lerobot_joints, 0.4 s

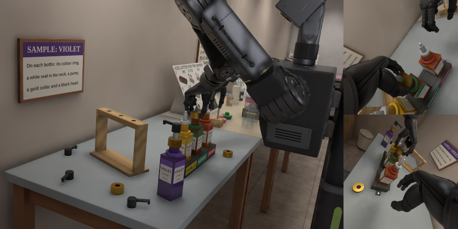R joints 110 82 -101 136 106 -58 -14, 363 -197 972, 0 0 -100, 41 91 0, 37, tips 13 15 104, 20 64 105, 5 64 105, -9 34 56, -18 33 50. L joints 140 20 -120 138 74 -52 105, 362 2 979, -1 0 -100, -94 34 1, 35, tips 13 -15 104, 19 -63 105, 5 -63 105, -8 -33 51, -18 -33 46. Torso joints 645. Base. Camera -52 1079 1249, 41 -88 -24, -89 -44 9
{"right_j1.pos": 109.7, "right_j2.pos": 81.7, "right_j3.pos": -100.8, "right_j4.pos": 136.1, "right_j5.pos": 106.1, "right_j6.pos": -57.6, "right_j7.pos": -13.6, "right_grip.pos": 46, "right_thumb_x.pos": 12.8, "right_thumb_y.pos": 14.7, "right_thumb_z.pos": 104.3, "right_index_x.pos": 20.2, "right_index_y.pos": 63.6, "right_index_z.pos": 105.4, "right_middle_x.pos": 5.5, "right_middle_y.pos": 64.4, "right_middle_z.pos": 104.9, "right_ring_x.pos": -8.8, "right_ring_y.pos": 33.5, "right_ring_z.pos": 55.6, "right_little_x.pos": -18.0, "right_little_y.pos": 32.9, "right_little_z.pos": 50.0, "left_j1.pos": 139.5, "left_j2.pos": 19.7, "left_j3.pos": -120.2, "left_j4.pos": 138.4, "left_j5.pos": 73.6, "left_j6.pos": -52.5, "left_j7.pos": 104.8, "left_grip.pos": 44, "left_thumb_x.pos": 12.9, "left_thumb_y.pos": -15.0, "left_thumb_z.pos": 104.4, "left_index_x.pos": 19.5, "left_index_y.pos": -62.9, "left_index_z.pos": 105.1, "left_middle_x.pos": 4.6, "left_middle_y.pos": -62.7, "left_middle_z.pos": 105.0, "left_ring_x.pos": -8.2, "left_ring_y.pos": -33.3, "left_ring_z.pos": 50.9, "left_little_x.pos": -18.1, "left_little_y.pos": -33.4, "left_little_z.pos": 45.8, "t1.pos": 645.1, "forward.pos": 0.0, "left.pos": 0.0, "turn_left.pos": 0.0}

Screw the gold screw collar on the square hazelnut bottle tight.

{"right_j1.pos": 109.8, "right_j2.pos": 81.6, "right_j3.pos": -100.8, "right_j4.pos": 136.0, "right_j5.pos": 106.2, "right_j6.pos": -57.7, "right_j7.pos": -13.5, "right_grip.pos": 46, "right_thumb_x.pos": 13.0, "right_thumb_y.pos": 15.1, "right_thumb_z.pos": 104.3, "right_index_x.pos": 20.2, "right_index_y.pos": 64.3, "right_index_z.pos": 104.6, "right_middle_x.pos": 5.4, "right_middle_y.pos": 64.4, "right_middle_z.pos": 104.8, "right_ring_x.pos": -8.8, "right_ring_y.pos": 33.5, "right_ring_z.pos": 55.7, "right_little_x.pos": -17.8, "right_little_y.pos": 33.0, "right_little_z.pos": 50.0, "left_j1.pos": 142.7, "left_j2.pos": -1.0, "left_j3.pos": -117.7, "left_j4.pos": 123.2, "left_j5.pos": 106.0, "left_j6.pos": -75.3, "left_j7.pos": 145.8, "left_grip.pos": 52, "left_thumb_x.pos": 13.1, "left_thumb_y.pos": -11.5, "left_thumb_z.pos": 104.4, "left_index_x.pos": 20.0, "left_index_y.pos": -66.2, "left_index_z.pos": 105.2, "left_middle_x.pos": 5.6, "left_middle_y.pos": -66.3, "left_middle_z.pos": 105.0, "left_ring_x.pos": -8.2, "left_ring_y.pos": -34.3, "left_ring_z.pos": 53.9, "left_little_x.pos": -17.1, "left_little_y.pos": -32.4, "left_little_z.pos": 47.8, "t1.pos": 644.6, "forward.pos": 0.0, "left.pos": 0.0, "turn_left.pos": 0.0}
